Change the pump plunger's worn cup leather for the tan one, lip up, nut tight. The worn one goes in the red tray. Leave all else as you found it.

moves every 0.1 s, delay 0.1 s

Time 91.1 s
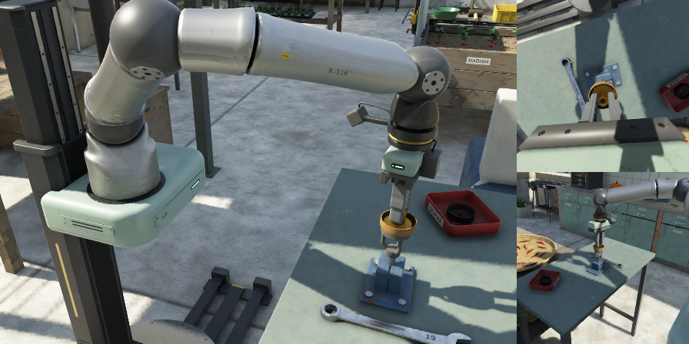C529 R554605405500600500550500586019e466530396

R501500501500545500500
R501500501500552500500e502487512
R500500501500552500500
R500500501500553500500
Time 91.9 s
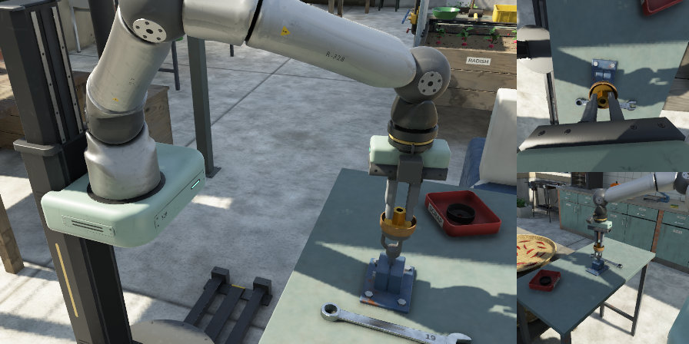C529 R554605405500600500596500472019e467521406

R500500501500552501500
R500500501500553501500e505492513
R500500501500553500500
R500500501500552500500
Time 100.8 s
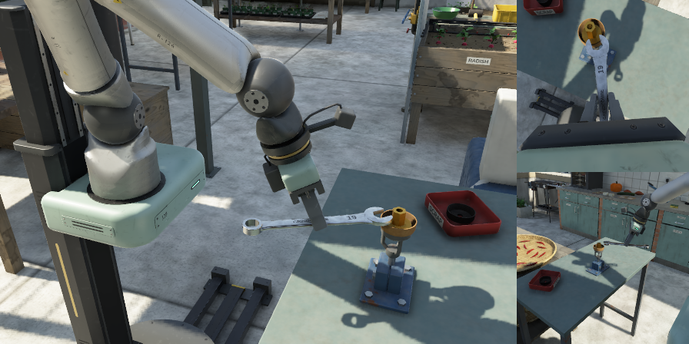C529 R521602397535594505513500401020e426501415

hold
hold
hold
hold
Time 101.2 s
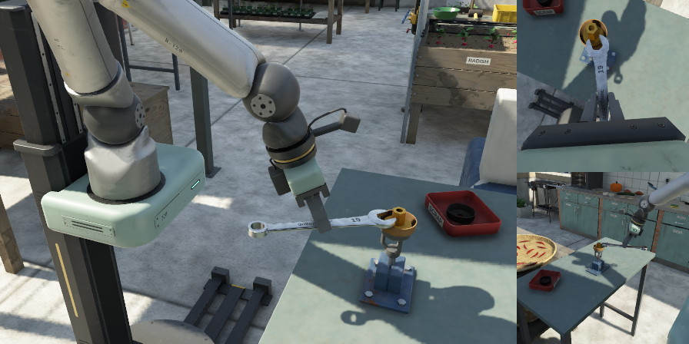C529 R523604398535594505513500401020e427502415

R502499501
R504499502
R505500502
R505500502
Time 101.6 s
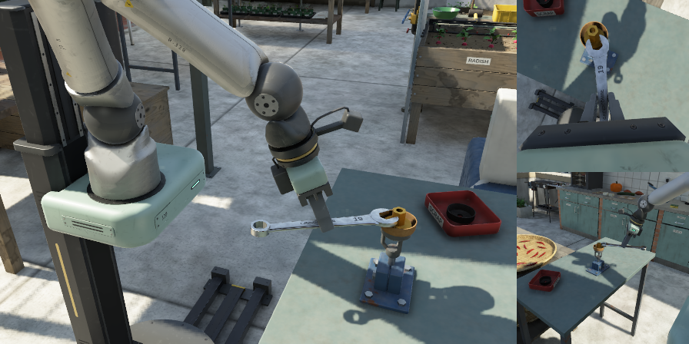C529 R524603399535594505513500401020e428502415

R505500502
R505499503
R505499502
R505499502
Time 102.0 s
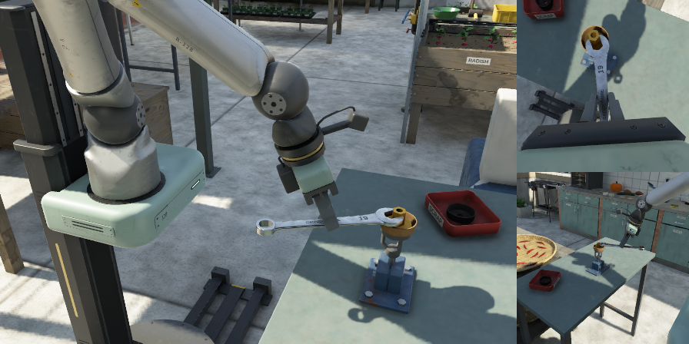C529 R526603399535594504513500401020e430502415

R505500503
R505500503
R505499502
R504499502
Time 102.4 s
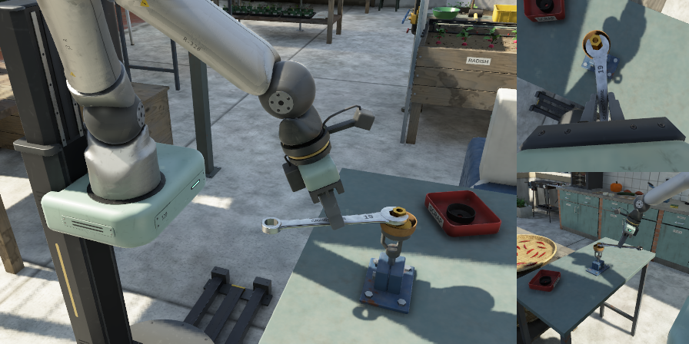C529 R529604400535594504513500401020e432502415

R503500502
hold
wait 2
R500499503500500500500
R500499505500501500500
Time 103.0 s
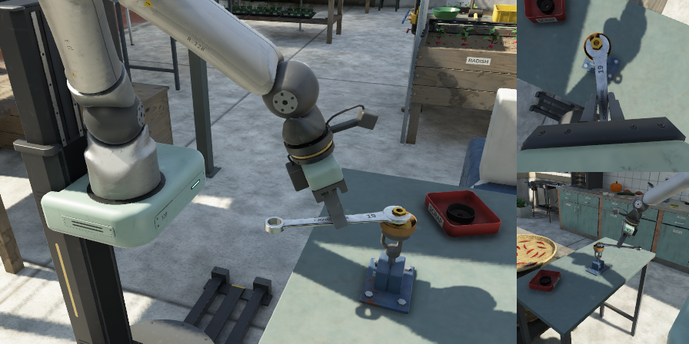C529 R530604401535594504513500401020e433502414

R499499506500502500500
R500500506500502500500
R500500507501503500500
R499500509501504500500
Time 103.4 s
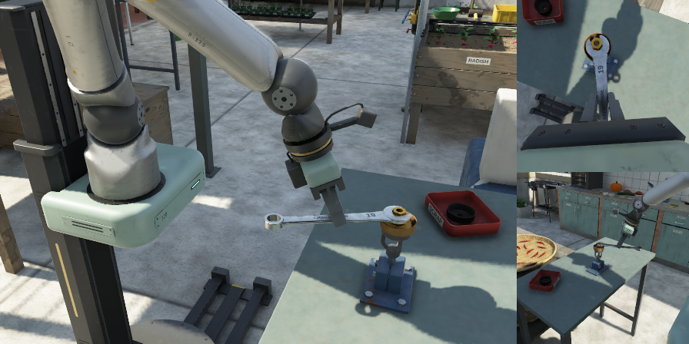C529 R529603402535594502509499400020e434501417

R499500509501503500500
R500500509501503500500
R500500510501503500500
R500500511501504500500
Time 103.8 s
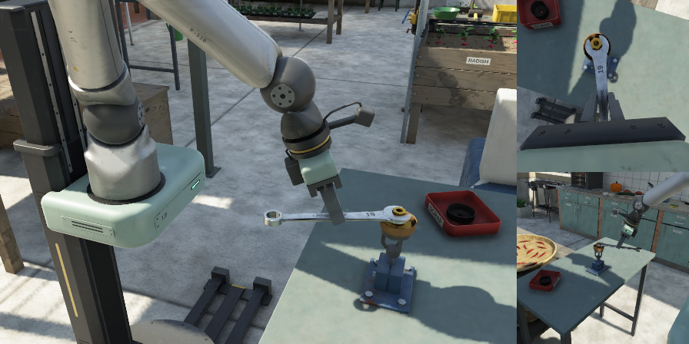C529 R529603403535594500503499400020e435499420

R500500512502504500500
R500500512502503500500
R500500512502503500500
R501500513502503500500
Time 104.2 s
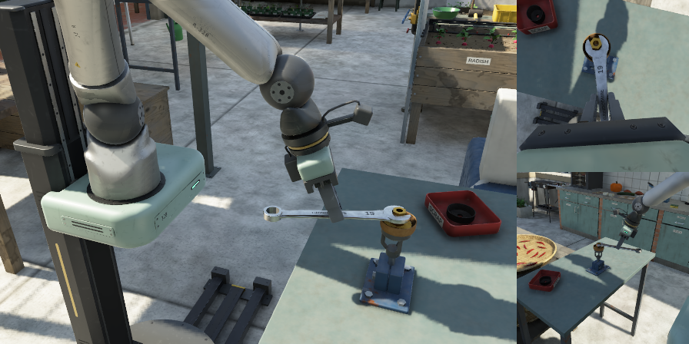C529 R529603405535593497496498400020e436497424

R501500514502503501500
R501500514502503500500
R502500514502503500500
R502500514502503500500
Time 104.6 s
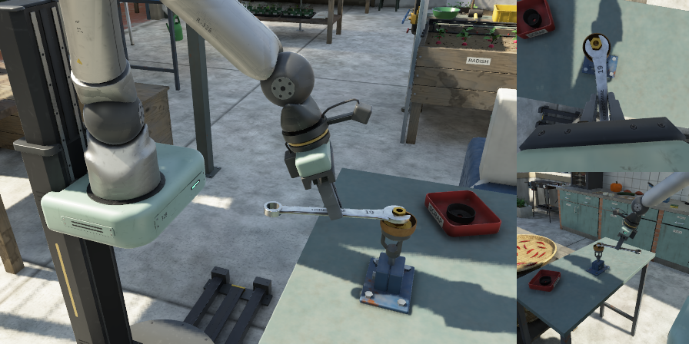C529 R529603406535593495489498401020e437496428

R502500515502503500500
R502500515503503500500
R500499501500499500500
hold
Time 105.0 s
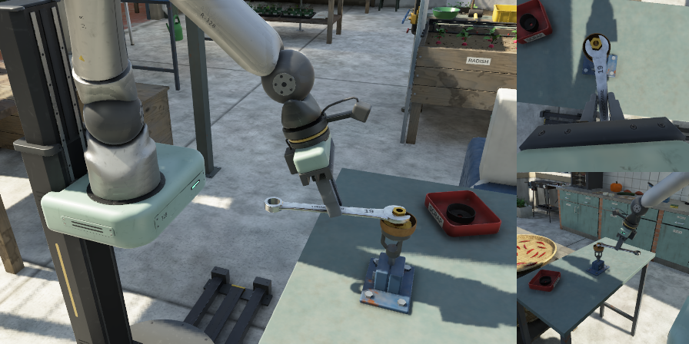C529 R529603408535593492483498402020e439495431

hold
hold
hold
hold
R500500500501498500500
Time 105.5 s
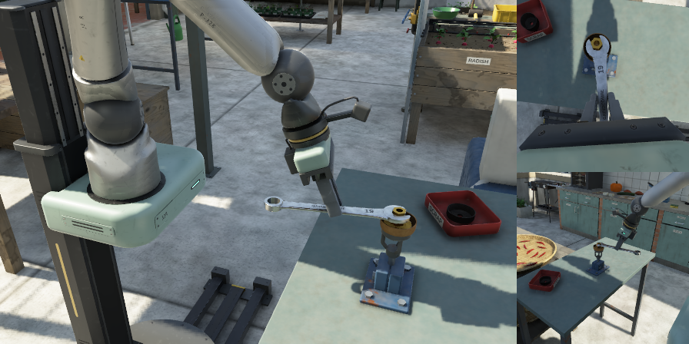C529 R529603408535593492485498401020e438495431

R499500499503497500500
R493500498
R487500498
R482500499
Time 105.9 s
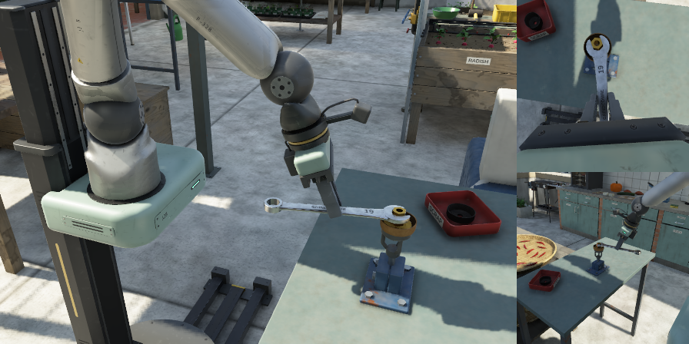C529 R529603407535593496487500401020e437496428

R484497498
R484490498
R486484496
R498481489500501500500
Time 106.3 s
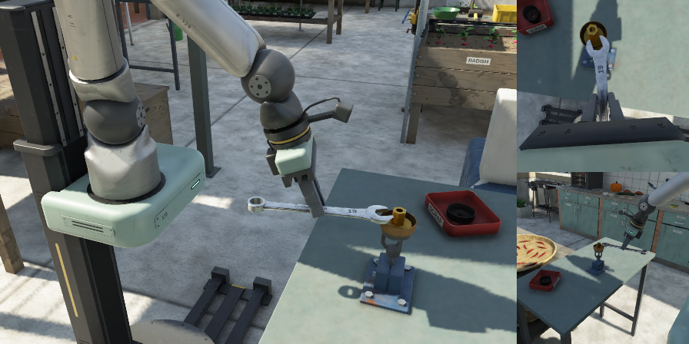C529 R521601406535594496487500401020e431494432

R513480481500502500500
R527481474500503500500
R535482470500504500500
R539487468500505500500e523516469
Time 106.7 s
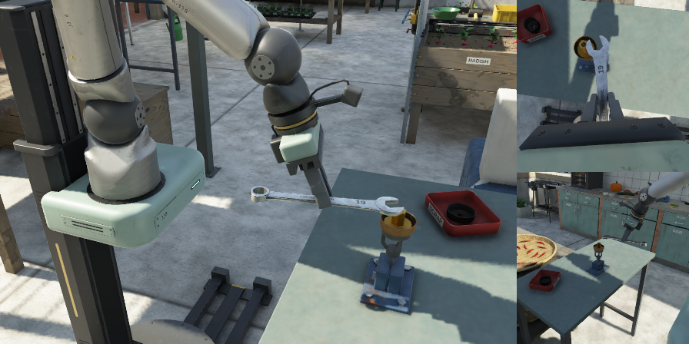C529 R526593399534594495485500401020e431494430

R539494469500505499500e526519468
R535512472499504499500e528521471
R530529477499504499500e530523473
R522541483500504499500e528523478
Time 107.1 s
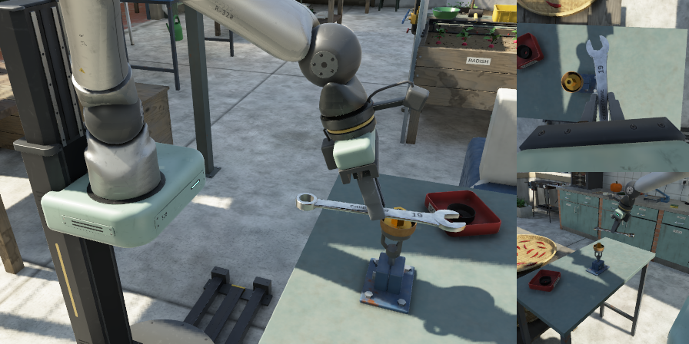C529 R542592386534594493478500402020e443503416

R515548488500504499500e526521482
R509551493499505500500e524519486
R505552496499505500500
R502552498500504499500
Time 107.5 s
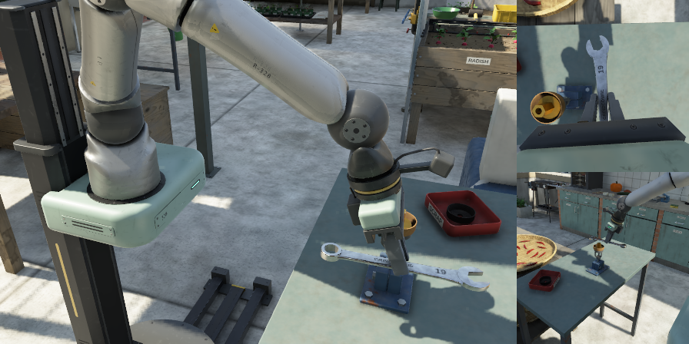C529 R550612380533594490471500404020e455512408

R501550499500503499500
R500541499500503500500
R499530501
R499519501500501500500
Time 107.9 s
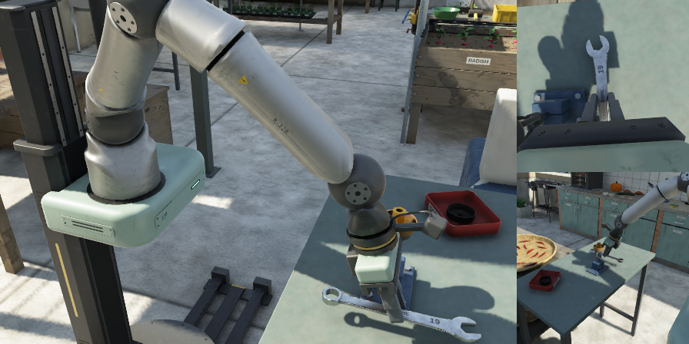C529 R551634379533594488466500406020e465520404

R499512500
R500506500
R500503500500501500523
R500501500
